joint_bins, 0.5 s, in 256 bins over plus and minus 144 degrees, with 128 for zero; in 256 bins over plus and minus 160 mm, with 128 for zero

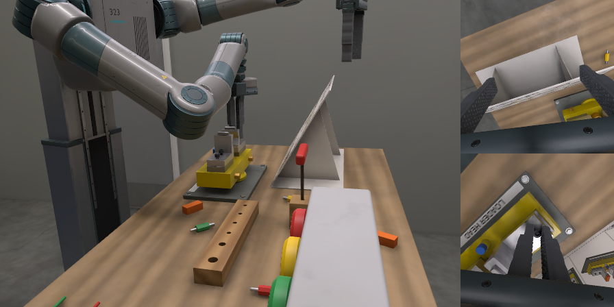R joints 57 -3 -74 111 -118 116 141, 395 122 119, 0 0 -100, 62 79 0, 12. L joints 102 31 -92 76 99 -97 46, 706 219 338, 0 0 -100, 0 -100 0, 128. Torso joints 777. Base. Camera 915 -899 387, -45 85 -27, 89 46 -4

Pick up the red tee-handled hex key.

128 128 128 128 128 128 128 50 128 128 128 128 128 128 128 255 128 128 128 128
